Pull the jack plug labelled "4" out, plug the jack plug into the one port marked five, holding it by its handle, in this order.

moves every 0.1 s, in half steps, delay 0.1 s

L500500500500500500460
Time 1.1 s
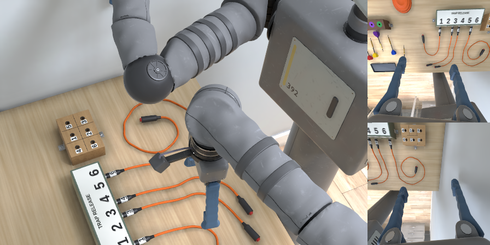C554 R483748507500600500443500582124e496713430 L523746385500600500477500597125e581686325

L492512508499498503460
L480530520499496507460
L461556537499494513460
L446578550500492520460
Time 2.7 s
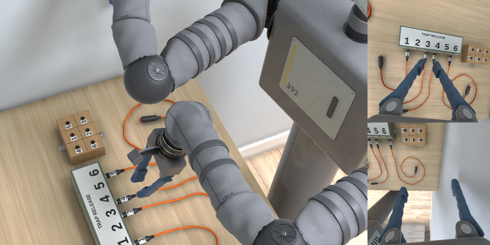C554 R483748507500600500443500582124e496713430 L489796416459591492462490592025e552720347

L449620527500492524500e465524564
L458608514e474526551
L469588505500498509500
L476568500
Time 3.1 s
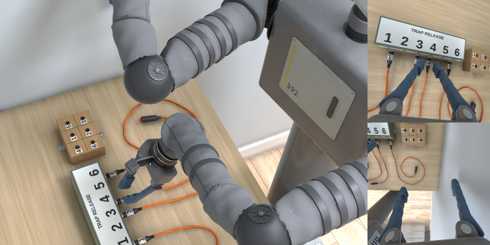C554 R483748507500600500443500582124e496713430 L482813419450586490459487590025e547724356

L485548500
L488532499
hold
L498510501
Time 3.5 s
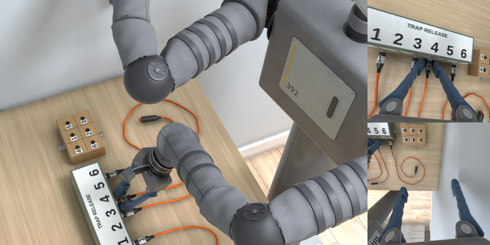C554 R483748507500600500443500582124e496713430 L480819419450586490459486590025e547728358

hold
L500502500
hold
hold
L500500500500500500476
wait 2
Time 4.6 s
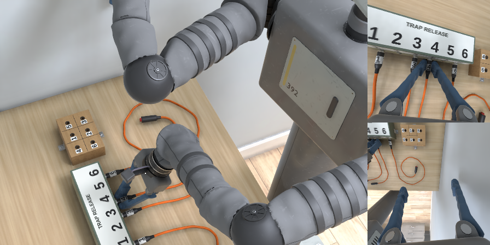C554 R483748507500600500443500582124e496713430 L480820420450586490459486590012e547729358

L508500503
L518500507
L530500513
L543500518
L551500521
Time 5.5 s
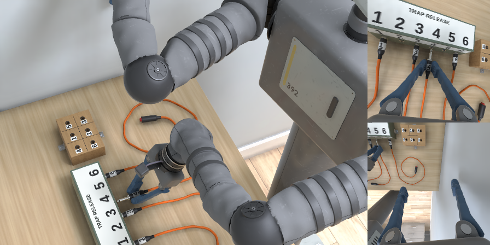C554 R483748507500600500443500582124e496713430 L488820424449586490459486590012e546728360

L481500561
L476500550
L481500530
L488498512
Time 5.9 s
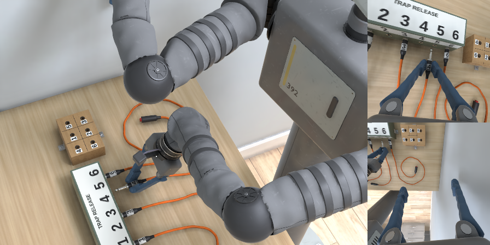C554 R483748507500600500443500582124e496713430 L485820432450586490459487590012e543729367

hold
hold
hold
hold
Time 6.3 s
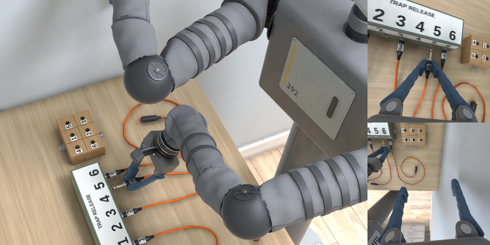C554 R483748507500600500443500582124e496713430 L484820433450586490459486590012e543729367

hold
L495500498
L489500496
L483500492
L478500490e503510497
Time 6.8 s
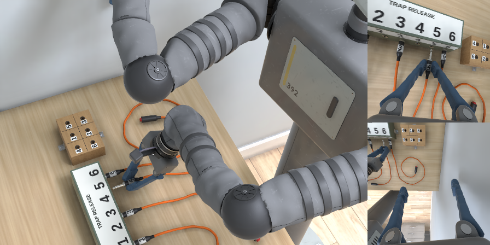C554 R483748507500600500443500582124e496713430 L483820432450586490459486590012e543729367

L473500488
L469500485
L465500485
L462500484
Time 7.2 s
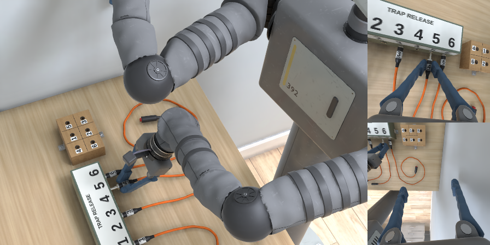C554 R483748507500600500443500582124e496713430 L479820430450586490459486590012e543730367

L461500482
L464500483
L468500486
L478500490
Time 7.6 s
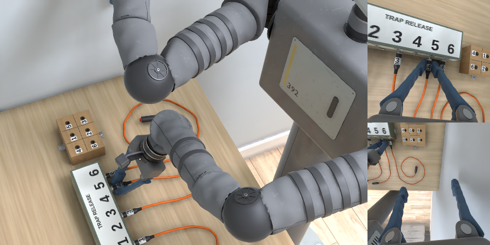C554 R483748507500600500443500582124e496713430 L476820429450586491459486590012e543730367

L494500496
L502500499
L503500501
hold
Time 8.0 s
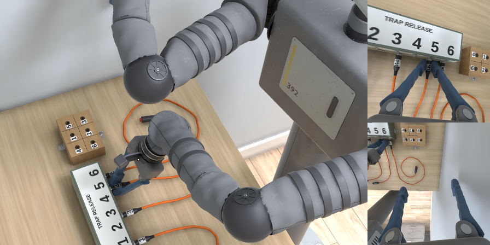C554 R483748507500600500443500582124e496713430 L475820429450586491459486590012e543730367

hold
hold
L503500501501498502513
hold
hold
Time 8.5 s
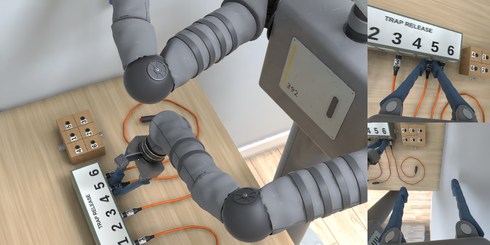C554 R483748507500600500443500582124e496713430 L476820429449586490459486590016e543731367

L503498501500500500500
L502496499
L506482499
L513464499
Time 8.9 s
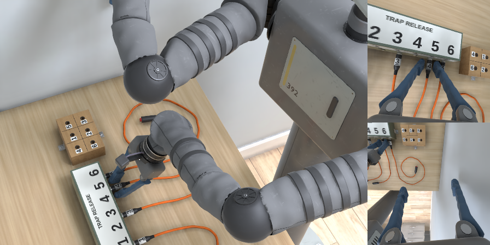C554 R483748507500600500443500582124e496713430 L476819429449586490459486590026e543730366

L524434496
L536412488
L553408472e515428450
L569416454e526432434
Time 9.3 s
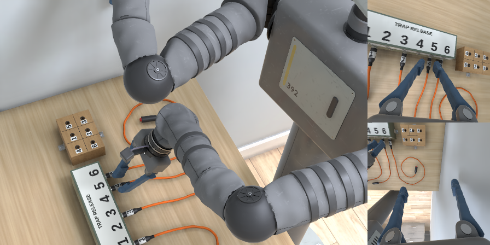C554 R483748507500600500443500582124e496713430 L481808427449586491459486590026e544721362

L584436437e537444420
L590454426e545452414
L580470430e545464423
L567480440e538474437
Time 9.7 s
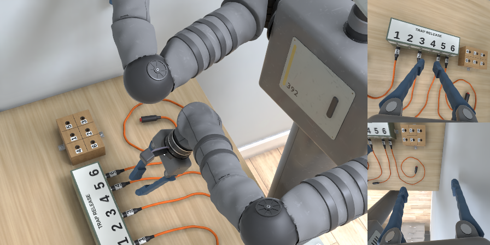C554 R483748507500600500443500582124e496713430 L493800418449585491459485590026e550713350

L544488461
hold
hold
L503500497
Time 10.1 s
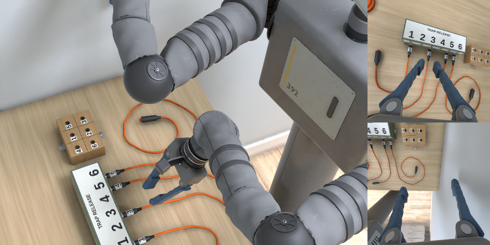C554 R483748507500600500443500582124e496713430 L499798413449586491459486590026e554711345

hold
hold
hold
hold
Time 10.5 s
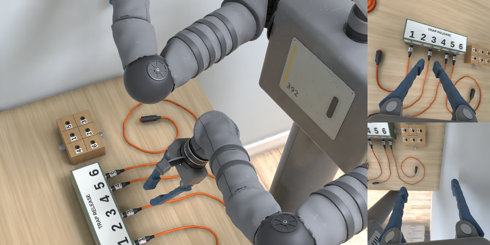C554 R483748507500600500443500582124e496713430 L499798413449586490459486590026e554711345

hold
hold
hold
hold
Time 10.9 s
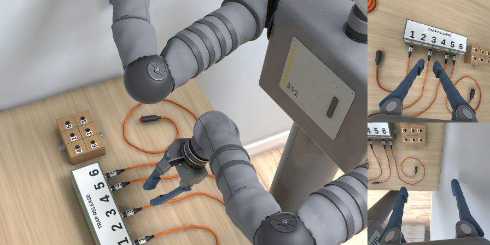C554 R483748507500600500443500582124e496713430 L499798413449586490459486590026e554711345

hold
hold
hold
hold
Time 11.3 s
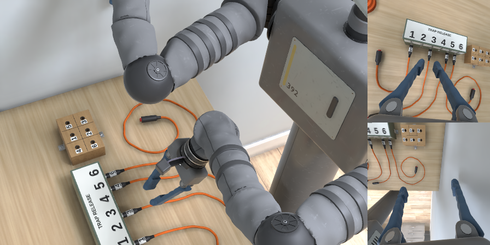C554 R483748507500600500443500582124e496713430 L499798413449586490459486590026e554711345

done
